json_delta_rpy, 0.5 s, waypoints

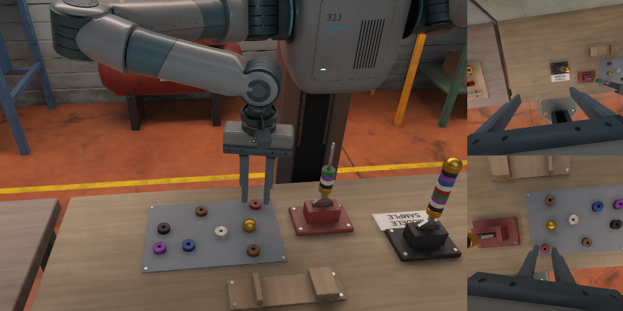R 432 -291 792, 0 0 -100, -25 -97 0, 34. L 533 111 1103, 0 0 -100, 0 -100 0, 128. Camera 1049 -417 1333, -81 10 -57, 13 99 0

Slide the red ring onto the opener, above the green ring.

{"right": {"position": {"x": 0.1, "y": 0.3, "z": -15.8}, "rotation": {"roll": -0.1, "pitch": 0.0, "yaw": 0.0}}, "left": {"position": {"x": 0.1, "y": 0.0, "z": -0.1}, "rotation": {"roll": -0.1, "pitch": 0.0, "yaw": 0.0}}}
